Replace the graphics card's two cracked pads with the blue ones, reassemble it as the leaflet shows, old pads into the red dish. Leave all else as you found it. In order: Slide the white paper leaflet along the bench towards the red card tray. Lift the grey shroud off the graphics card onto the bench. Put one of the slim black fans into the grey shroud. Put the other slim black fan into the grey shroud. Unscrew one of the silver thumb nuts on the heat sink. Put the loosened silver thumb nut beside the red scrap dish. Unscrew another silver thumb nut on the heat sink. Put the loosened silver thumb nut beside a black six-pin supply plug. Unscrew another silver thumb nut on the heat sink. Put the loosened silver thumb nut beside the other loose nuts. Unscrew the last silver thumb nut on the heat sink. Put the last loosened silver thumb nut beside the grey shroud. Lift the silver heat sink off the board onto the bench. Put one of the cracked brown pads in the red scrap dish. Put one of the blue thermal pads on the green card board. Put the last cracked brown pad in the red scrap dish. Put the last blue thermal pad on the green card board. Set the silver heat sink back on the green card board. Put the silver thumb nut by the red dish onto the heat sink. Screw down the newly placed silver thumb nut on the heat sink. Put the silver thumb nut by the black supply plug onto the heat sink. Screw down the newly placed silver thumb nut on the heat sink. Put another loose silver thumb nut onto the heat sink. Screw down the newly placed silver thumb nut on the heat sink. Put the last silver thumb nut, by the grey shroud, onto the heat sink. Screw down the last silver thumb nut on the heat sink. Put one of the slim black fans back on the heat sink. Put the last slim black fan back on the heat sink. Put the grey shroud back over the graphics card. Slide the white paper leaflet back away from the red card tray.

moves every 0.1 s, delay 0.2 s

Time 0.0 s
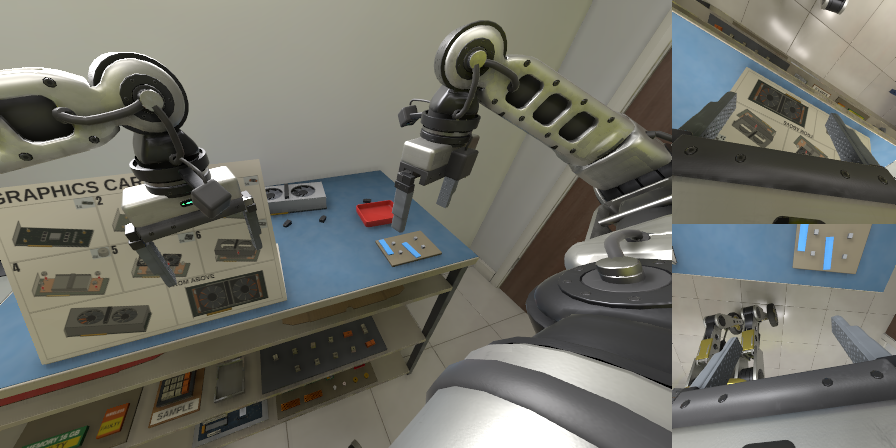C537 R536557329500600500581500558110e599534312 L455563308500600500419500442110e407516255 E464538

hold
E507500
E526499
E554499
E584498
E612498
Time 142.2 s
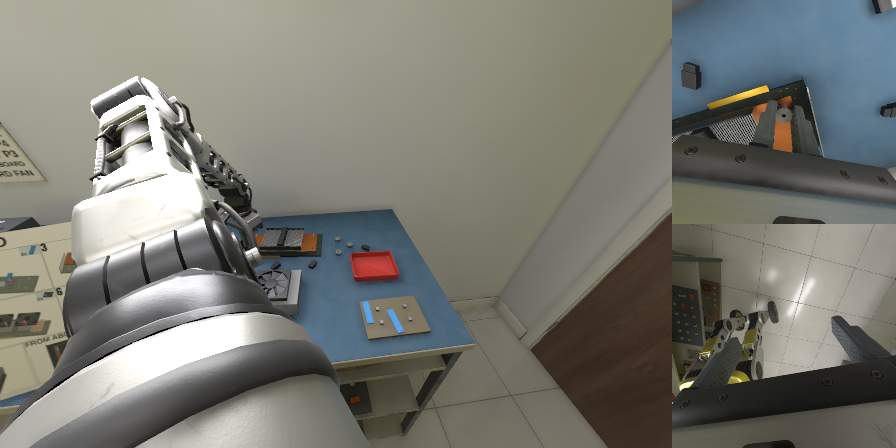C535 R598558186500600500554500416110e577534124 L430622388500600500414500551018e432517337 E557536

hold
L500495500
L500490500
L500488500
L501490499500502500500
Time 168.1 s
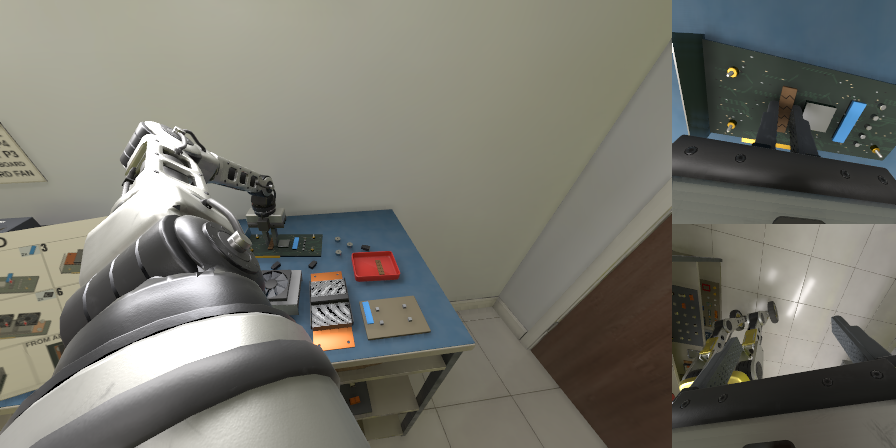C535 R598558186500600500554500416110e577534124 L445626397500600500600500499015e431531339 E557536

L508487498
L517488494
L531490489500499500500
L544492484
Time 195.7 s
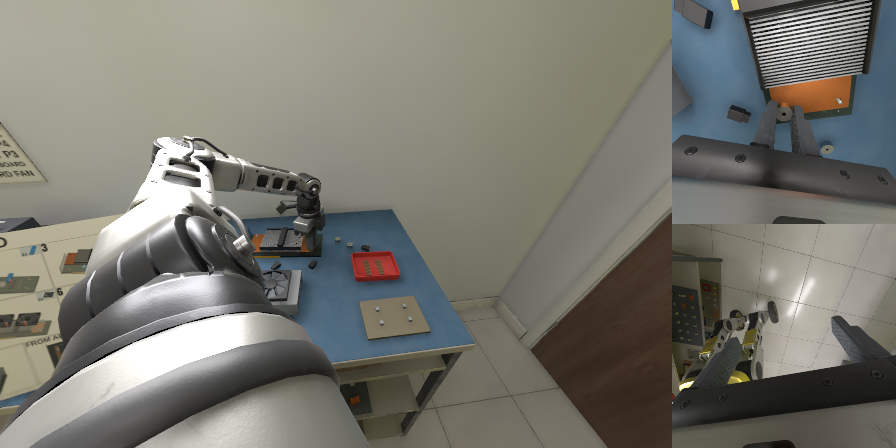C535 R598558186500600500554500416110e577534124 L480623389500600500538500593017e435537341 E557536

L500500500500556500500
L500500500500557500500
L500500500500557500500
L500500500500557500500
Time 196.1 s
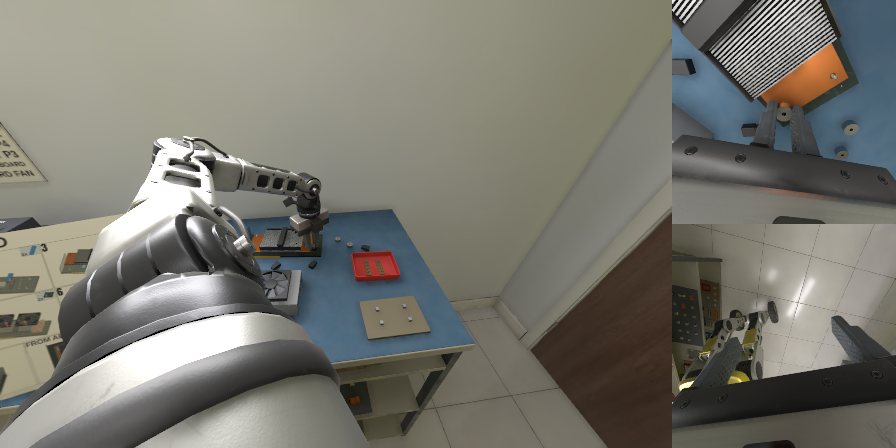C535 R598558186500600500554500416110e577534124 L480623388500600500588500547017e435537341 E557536

L500500500500557500500
L500500500500558500500
L500500500500558500500
L500500500500557500500
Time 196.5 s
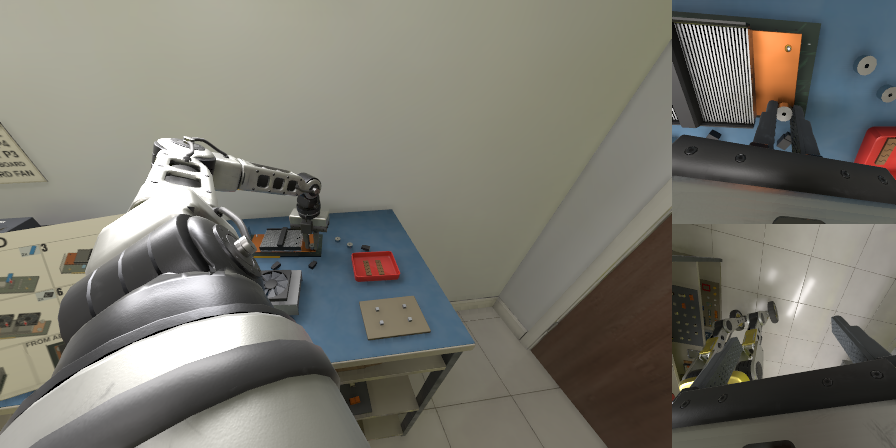C535 R598558186500600500554500416110e577534124 L480623388500600500593500463017e435537341 E557536

L500500500500557500500
L500500500500558500500
L500500500500558500500
L500500500500557500500
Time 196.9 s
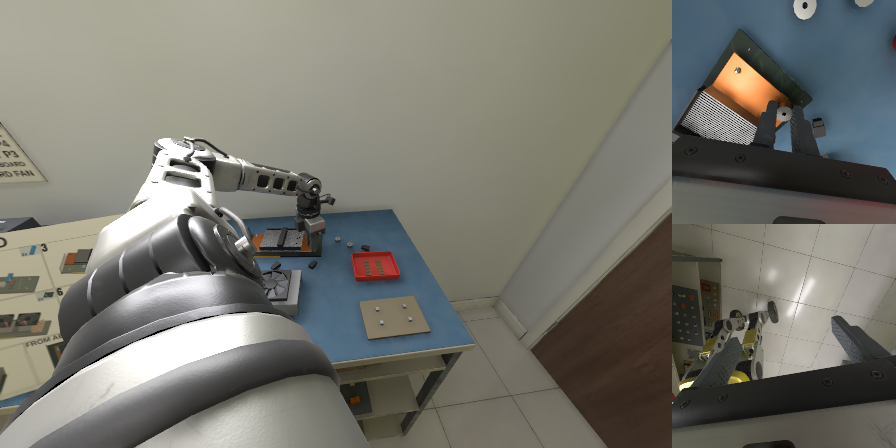C535 R598558186500600500554500416110e577534124 L480623388500600500530500405017e435537341 E557536

L500500500500557500500
L500500500500557500500
L500500500500557500500
L500500500500558500500
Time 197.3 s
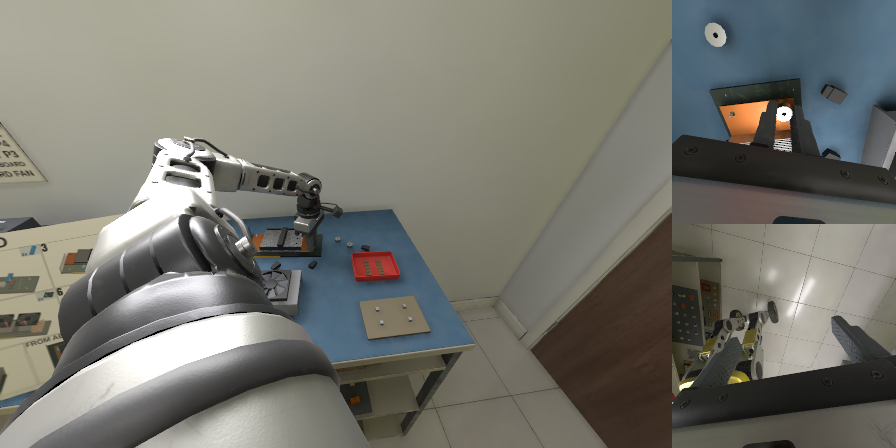C535 R598558186500600500554500416110e577534124 L480623389500600500455500410017e435537341 E557536

L500500500500558500500
L500500500500557500500
L500500500500557500500
L500500500500553500500
